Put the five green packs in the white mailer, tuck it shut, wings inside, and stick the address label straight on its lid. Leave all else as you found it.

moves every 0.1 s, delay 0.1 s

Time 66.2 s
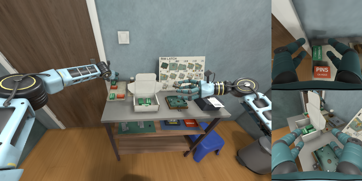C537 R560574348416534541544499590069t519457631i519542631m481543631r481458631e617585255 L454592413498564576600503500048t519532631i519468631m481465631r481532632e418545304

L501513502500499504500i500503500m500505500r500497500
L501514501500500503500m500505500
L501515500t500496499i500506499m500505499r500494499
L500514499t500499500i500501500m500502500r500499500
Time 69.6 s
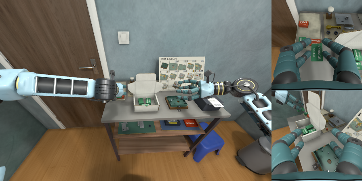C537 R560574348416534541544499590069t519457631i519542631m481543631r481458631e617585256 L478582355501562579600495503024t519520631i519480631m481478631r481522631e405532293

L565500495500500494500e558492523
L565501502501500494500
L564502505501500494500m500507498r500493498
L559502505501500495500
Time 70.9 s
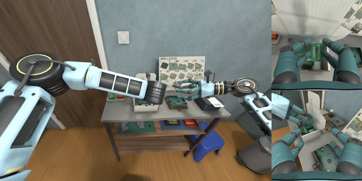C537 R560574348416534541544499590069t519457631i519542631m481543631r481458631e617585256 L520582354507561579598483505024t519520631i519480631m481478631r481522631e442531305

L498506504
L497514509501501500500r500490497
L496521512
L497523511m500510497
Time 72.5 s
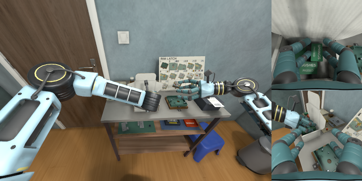C537 R560574348416534541544499590069t519457631i519542631m481543631r481458631e617585256 L520596359508560580598483504032t519524631i519476631m481478631r481522631e443538307

Li500496500m500498498r500502499
Lm500497499r500502499
Lm500496500r500503500
L499494499m500495501r500504501
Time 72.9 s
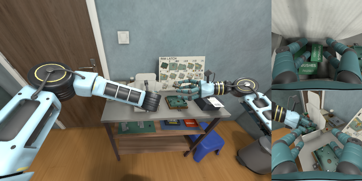C537 R560574348416534541544499590069t519457631i519542631m481543631r481458631e617585256 L520596359508560580598483504042t519529631i519471631m481476629r481525630e443538307

L499484498m500496501r500504501e499490497
L496472494m500497501
L490463486500500501500m500498501r500502501
L476465480499500502500
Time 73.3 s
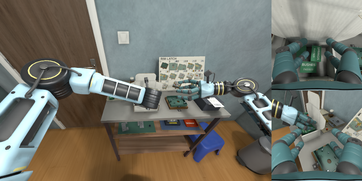C537 R560574348416534541544499590069t519457631i519542631m481543631r481458631e617585255 L519590358508560580598483504042t519529631i519471631m481472630r481528630e443535306

L458475481497499503500
L443487485495499504500
L434495488495498504500
L432499492495498504500e442500479
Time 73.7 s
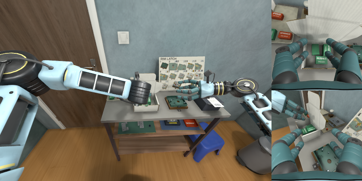C537 R560574348416534541544499590069t519457631i519542631m481543631r481458631e617585256 L504582352505563578599486504042t519529631i519471631m481470631r481529631e430529303

L432502499494498505500e444505477
L434505509493499505500e449509476
L438510521493499505500
L444514532494498505500
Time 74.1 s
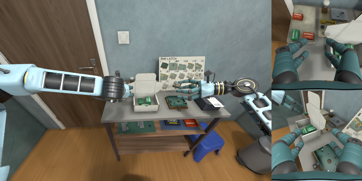C537 R560574348416534541544499590069t519457631i519542631m481543631r481458631e617585256 L481583352501568573599492506042t519529631i519471631m481470631r481529631e410531295

L450517541494498505500
L458516542495498505500
L466514536496499504500
L476510526497499503500
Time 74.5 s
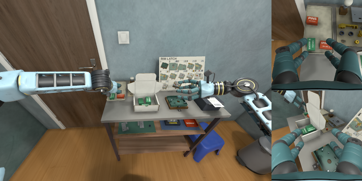C537 R560574348416534541544499590069t519457631i519542631m481543631r481458631e617585256 L464588366496573568600498509042t519529631i519471631m481470631r481529631e401536291

hold
hold
L499500500
hold
hold
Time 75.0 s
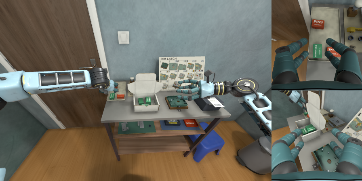C537 R560574348416534541544499590069t519457631i519542631m481543631r481458631e617585256 L459591371494575566600500509042t519529631i519471631m481470631r481529631e400538292

Rt500505500i500496500m500494501r500504500 L501509502499500499500t500499500i500502500m500502500r500498500
L502518504498500498500t500495499i500507499m500507499r500492498
L501521504497500498500t500499500i500502500m500502500r500498500
Rt500505500i500496500m500495500r500504500 L500519502t500495499i500506499m500507499r500493499e503504504
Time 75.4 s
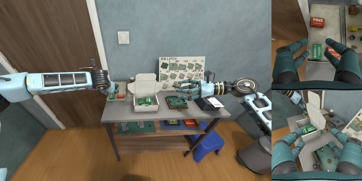C537 R560574348416534541544499590062t519461631i519540631m481538631r481460632e617585256 L460595372495576565600499509037t519527631i519474631m481474631r481526631e401539292

Rt500505500i500495500m500495500r500505500 L500515499t500499500i500501500m500501500r500499500e503502503
Rt500505500m500495500 L500513499t500496499i500506499m500507499r500493499
Rt500505500i500495500m500495500r500505500 L500509499t500501501i500499501m500499501r500502501
Rt500505500i500495500m500495500r500505500 Lt500501501i500498501m500498501
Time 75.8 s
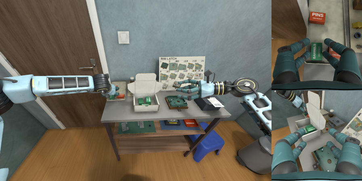C537 R560574348416534541544499590053t519467631i519535632m481533631r481465632e617585256 L460600373495577564600498509031t519524630i519477630m481477630r481522630e402540294

Rt500505500i500495500m500495500r500505500 Lm500497501r500504501
Rt500505500i500495500m500495500r500505500
Rt500505500i500494500m500494500r500506500 Lr500501500
Rt500506500i500494500m500494500r500506500
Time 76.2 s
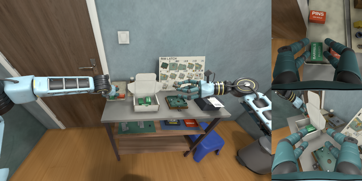C537 R560574348416534541544499590041t519473631i519530632m481528631r481470632e617585256 L460601373495577564600498509035t519526631i519475631m481475631r481525631e402541294

Rt500506500i500494500m500494500r500506500
Rt500506500i500494500m500494500r500506500 Lt500497500i500502500m500502500r500498500
Rt500506500i500494500m500494500r500506500 Lt500496499i500506499m500506499r500494499
Rt500506500i500494500m500494500r500506500 Lt500496500i500504500m500504500r500495500
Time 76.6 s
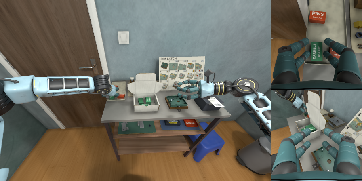C537 R560574348416534541544499590027t519480631i519523632m481521631r481477632e617585256 L460601373495577564600498509033t519524631i519476631m481475631r481525631e402541294

Rt500506500i500494500m500494500r500506500 Lt500497499i500505499m500505499r500495499
Rt500506500i500494500m500494500r500506500 Lt500495498i500508497m500509497r500491497
Rt500506500i500494500m500494500r500506500 Lt500493498i500511496m500514496r500487496
Rt500506500i500494500m500494500r500506500 L500496499m500513496
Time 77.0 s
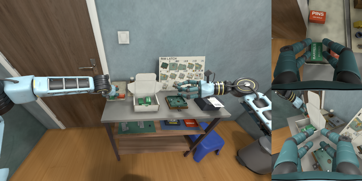C537 R560574348416534541544499590013t519487631i519516632m481514631r481484632e617585256 L460601373495577564600498509020t519519630i519483629m481478631r481522631e402541294

Rt500506500i500494500m500494500r500506500 L500485499
Rt500506500i500494500m500494500r500506500 L502474496t500505502i500492503m500501500r500499500
Ri500494500m500494500r500506500 L512468484
Ri500494500r500506500 L523468471499501501500
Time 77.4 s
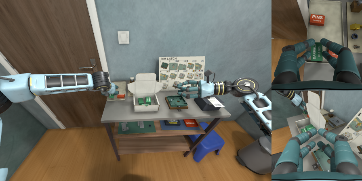C537 R560574348416534541544499590000t519494631i519510632m481508632r481490632e617585255 L461595372495577564600498509015t519517630i519486629m481478631r481522631e402539293

Rt500505498i500493497m500494497r500507497 L534472460499502502500m500502500r500497500
Rt500510495i500484492m500485492r500515492 L541476456498502502500i500498501m500503500e520478505
Rt500504498i500494497m500494497r500505497 L547480457498501502500
Rr500505498 L552483461497501502500m500504500r500496500
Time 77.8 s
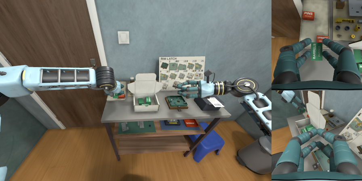C537 R560574348416534541544499590000t519496631i519507631m481505631r481494631e617585256 L473586359495577563600500507025t519520631i519480631m481477632r481522631e405534293

L558488469497501503500
Rr500505498 L563492478498502503500m500504499
L566498488498502502500m500505499r500495499e563490516
L564501494498502502500
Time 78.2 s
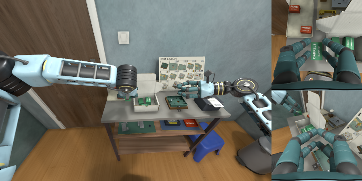C537 R560574348416534541544499590000t519495631i519508632m481505631r481493631e617585256 L493582349493579561600504506025t519520631i519479631m481478632r481522632e420527298

Rt500503499m500496498 L554502497m500505498r500495498
Ri500495498 L541501498499502501500
L524500499m500506498r500494498
Rt500502498 L509500500500501499500
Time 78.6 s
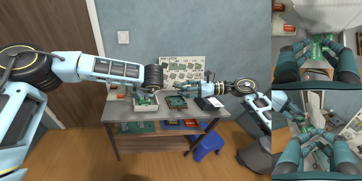C537 R560574348416534541544499590000t519495631i519508632m481506631r481493631e617585256 L512582348492580559600507504025t519521631i519479631m481478631r481522632e440525302

Ri500496497r500504498 Lr500494498
Lm500506498
Lm500507498r500493498
Ri500496498
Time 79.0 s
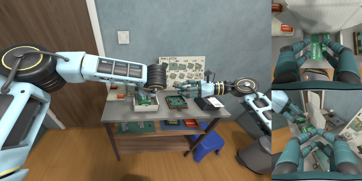C537 R560574348416534541544499590000t519495630i519508630m481506631r481493631e617585256 L513582348493580559600506504025t519521631i519479631m481478631r481522631e442526302

Rr500504498
Rm500496498
L498499499m500508498
Lr500492498
hold
Rt500502499
hold
Lm500509498
L499504503r500491497
Rm500497498 L498513507
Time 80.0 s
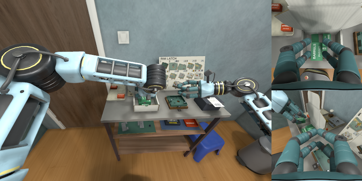C537 R560574348416534541544499590000t519495630i519508630m481505631r481493631e617585256 L513582348493580559600506504025t519521631i519479631m481478631r481522631e442526302

L498520510500499500500
L498524511m500509497
Rr500503498 L498522508m500510497r500491497
Ri500497498 L498519504
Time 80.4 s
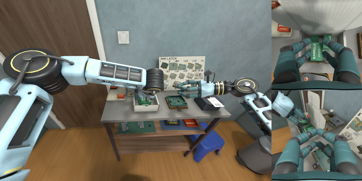C537 R560574348416534541544499590000t519495630i519508630m481506630r481493631e617585256 L512588351492580559600506505025t519521631i519479631m481478632r481521631e443529304

L498516501
L499514499r500490498
Ri500496499 L499510499m500510497
hold
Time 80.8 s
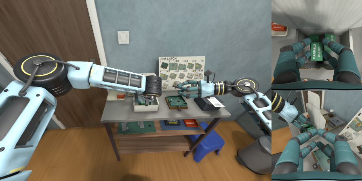C537 R560574348416534541544499590000t519495630i519508630m481506630r481493630e617585256 L512595353492580559600506505025t519521631i519479631m481478631r481522631e444532305

L499501499m500511497
L499500499r500489497
hold
Lm500511496
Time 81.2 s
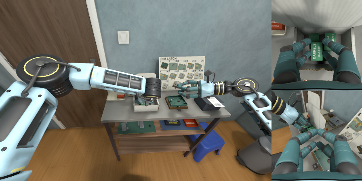C537 R560574348416534541544499590000t519495630i519508631m481506630r481493630e617585256 L512596352492580559600506505025t519521631i519479631m481479631r481522631e444532305

Lt500509500i500491500m500501497r500499498
Lm500500497r500500498
Lm500498498r500501498
Rt500501500 Lm500498499r500502499
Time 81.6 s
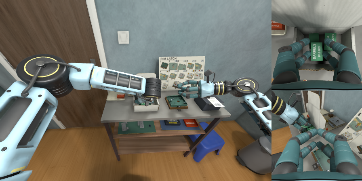C537 R560574348416534541544499590000t519495630i519508631m481506630r481493630e617585256 L512597352492580559600506505037t519527631i519474631m481478630r481523631e444532305

Lm500497500r500503499
Rt500501499 Lm500496501r500504500
R495495503500499501500t500502499 L499493499m500495502r500505501
R489487510501498504500 L499483498
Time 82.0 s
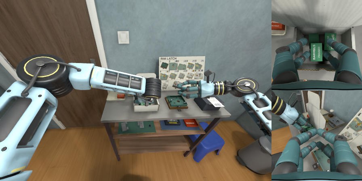C537 R560574348416534541544499590000t519494631i519508631m481506630r481493630e617585256 L512597352492580559600506505043t519529631i519471631m481475629r481525630e444532305

R480477520502497507500 L498472494501501500500
R473468527504496509500 L496463487501503500500
R469462532505495510500 L489466485503508499500
R467460534505494511500 L480478489504513497500
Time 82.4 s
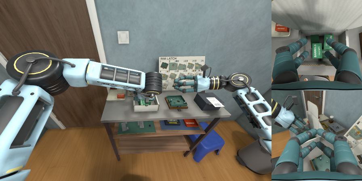C537 R555567354412527539541501591000t519494630i519507631m481506630r481493630e612585264 L512588351493580560600506503043t519529631i519470631m481471631r481529631e442529304

R465460534505494511500 L473490495506518496500
R463462533504495511500 L470497499506520496500e444504489
R459469528504496510500 L469499500506521496500e443508485
R455478520503497508500 L470499500506521496500
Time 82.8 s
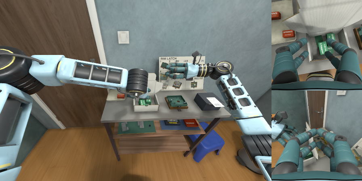C537 R543553366406513533533501594000t519494630i519508631m481506630r481493630e599580280 L505583348508576565599502484043t519529631i519470631m481471631r481529631e426527300

R451490512502498505500 L470499500506521496500
R449499504 L470500500506521496500
R453505500 L470500500506520495500
R460506497 L470500501507520495500
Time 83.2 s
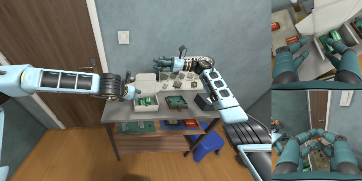C537 R526548372405506529529500596000t519494630i519508631m481506630r481493630e589577287 L495582349529570565591500459043t519529631i519470631m481471631r481529631e405533293

R472504497 L470500501507521496500
R486502498 L471500501507521496500
L474499501506519496500
R500500499 L479498501505515496500
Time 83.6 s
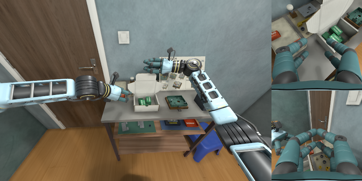C537 R515550372405506530530500595000t519494630i519507631m481506630r481493630e585579288 L484582349549562561578499437043t519529631i519470631m481471631r481529631e389543281

L485498501504510498500
hold
L498500499501502500500
hold
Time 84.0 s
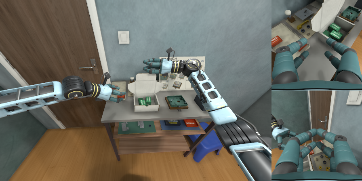C537 R515550372405506530530500595000t519494630i519507631m481506630r481493630e585579288 L478582349560557556568500427043t519529631i519470631m481471631r481529631e384548274

hold
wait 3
L502500499
hold
hold
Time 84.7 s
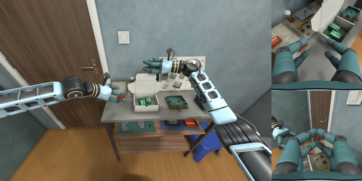C537 R515550372405506530530500595000t519494630i519507631m481506630r481493630e585579288 L479582349560557556568500427043t519529631i519470631m481471631r481529631e383548273

hold
R501504498 Lt500494500i500506500m500506500r500495500
R501507497501501501500 Lt500499500i500503500m500503500r500498500
R502507493 Lt500495499i500508498m500508498r500493499
R502504490 Lt500495500i500505500m500505500r500496500
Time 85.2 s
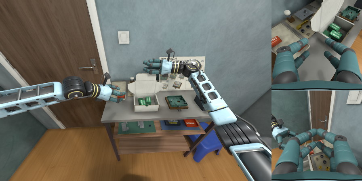C537 R515552372405505530530500595000t519494630i519507631m481506630r481493630e586580287 L479582349560557556568500427037t519526631i519473631m481474631r481526631e384548274

R501503487 L501499498t500496500i500505500
R501503485 Lt500496501i500503501m500503501r500497501
R500505482 Lt500496500i500503500r500496500
R501507479 Lt500498499i500503499m500503499r500497499
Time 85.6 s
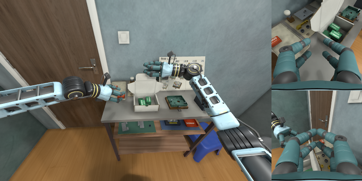C537 R515553368405505531531500595000t519494630i519507631m481506630r481493630e588584285 L479582349560557556568500427028t519522631i519479631m481479631r481522631e384548274

R501511478 Lt500494499i500509498m500509498r500492498
R502515478501499499500 Lt500499500i500502500m500502500r500499500
R501521479504499498500 Lt500496499i500505499m500505499r500495499
R500526481508500496500 L500500502499501501500t500502501i500497501m500496501r500502501
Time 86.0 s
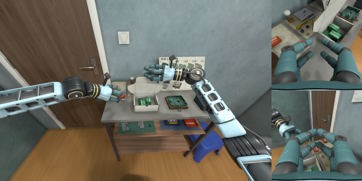C537 R516555361405504531531499595000t519494630i519507631m481506630r481492630e593588281 L479582349560557556568500427017t519517630i519484630m481484630r481517630e384548275

R499530485511500495500m500497499 L500500506498503503500i500497501m500497501r500502501
R499527487512500496500r500506498 L499498510496507506500
R500525489513499496500 L498495512495510509500e511486514
R500522492512499496500 L498493514494513511500e516484519
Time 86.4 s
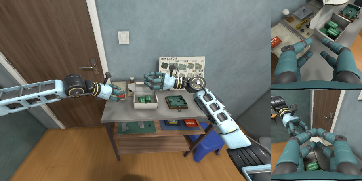C537 R516563354405505532531488594000t519494630i519507631m481505630r481492630e596594274 L479582351560560552565501424021t519519631i519482631m481482631r481518631e385547275

R500506498504499498500 L499493517493515512500e520484523
R500488502496500501500 L499494518492515512500
R501474507490500503500 L499494517492515512500
R502470509488500504500 L499494516493515512500
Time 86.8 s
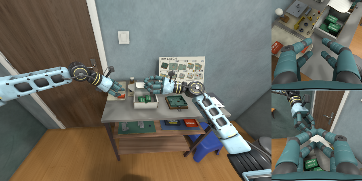C537 R515566353405505532530481593000t519494630i519507631m481505630r481492630e596596273 L478580356558573536551502414022t519519631i519481631m481482631r481519631e391542283

R507468511489500504500 L499494513494513510500
R515468511491500503500 L500495510496509508500
R530472511493500502500 L500497505498505504500
R543478509495500502500
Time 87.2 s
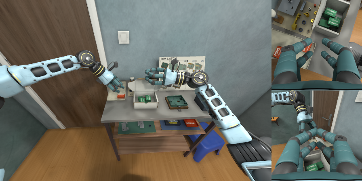C537 R518556357405505531530495595000t519494630i519507631m481505630r481493630e596589277 L477579361553582521536500407022t519519631i519481631m481481631r481519631e399539290

R554489506r500504498
R559499503499500500500
R558507503499500496500
R551513503497500491500
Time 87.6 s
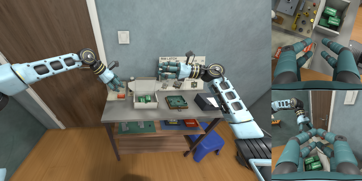C537 R535551360405505530530500595000t519494630i519507631m481505630r481493630e600585277 L477579362553583519535500406022t519519631i519481631m481481631r481519631e400539291

R535516503496500486500
R520518503495499482500r500503499
R510518503494499480500
R506519503494499479500
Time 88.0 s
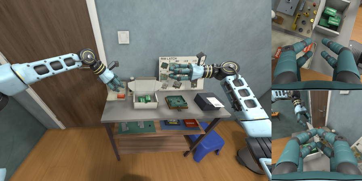C537 R549556361406520529530500595000t519494630i519507631m481505630r481493630e603580276 L477579362553583519535500406022t519519631i519481631m481481631r481519631e400539291

R505519503494500479500
R505519502494500479500
R505519502494500479500
R505519503494500479500
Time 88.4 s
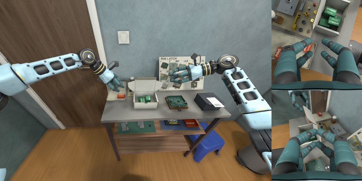C537 R551564363414544526529499596000t519494630i519507631m481505630r481492630e603573279 L477579362553583519535500406022t519519631i519481631m481481631r481519631e400539291

R504518503494499480500
R504518503494499480500
R504518503494499480500
R504518503494500480500
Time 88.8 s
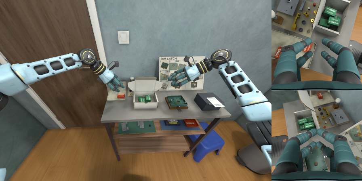C537 R553571364428566521528500596000t519494630i519507631m481505630r481492630e600567282 L477579362553583519535500406022t519519631i519481631m481481631r481519631e400539291

R503515502495500483500
R502511501496500487500
R502506500498500492500
hold
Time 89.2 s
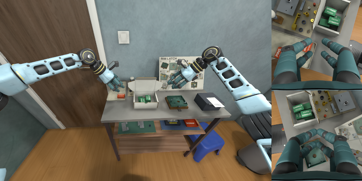C537 R555578365443581516527500596000t519494630i519507631m481505630r481492630e596562286 L477579362553583519535500406022t519519631i519481631m481481631r481519631e400539291

hold
hold
L506497504500501501500
Rt500498500i500501500m500502500r500500499 L512496510500502501500
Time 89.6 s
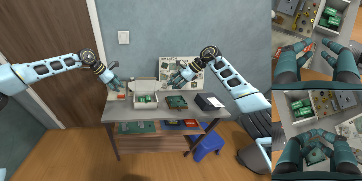C537 R555578365446583515527500596000t519494630i519507631m481505630r481492630e596561286 L477579362553583519535500406022t519519631i519481631m481481631r481519631e400539291

Rt500490500i500508500m500510500r500492500 L517495513
R499500499t500485501i500513501m500515501r500487501 L518495514500502500500
R494498502500501500500 L518497510
R488495505t500493500 L518500506
